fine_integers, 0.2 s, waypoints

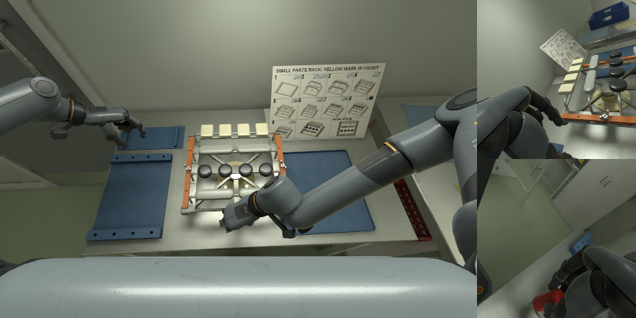R 269 1 102, 14 1 -99, -29 96 -3, 16, tips 17 31 123, 25 64 125, 6 64 124, -13 40 64. L 493 322 231, -12 -23 -97, -64 76 -11, 24, tips 17 -18 124, 26 -74 125, 6 -44 75, -13 -40 66. Base. Head 0 60. Camera 117 1 753, 50 0 -87, 0 -100 0
26903,127,10223,-4399,29695,-192,1600,1699,3115,12343,2501,6355,12473,560,6374,12435,-1317,4033,6419,49338,32241,23085,9866,-27690,2717,2420,1687,-1847,12388,2603,-7446,12501,560,-4388,7487,-1309,-4000,6637,0,0,0,-16,10458

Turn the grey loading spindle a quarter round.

27013,-748,10212,-5175,29568,-139,125,1807,4434,11971,2423,5592,12277,560,5703,12191,-1315,4035,6181,49349,32189,23100,9867,-27691,2709,2423,1654,-1770,12373,2600,-7449,12491,560,-4390,7480,-1328,-4050,6646,0,-13,-2,-6,10457
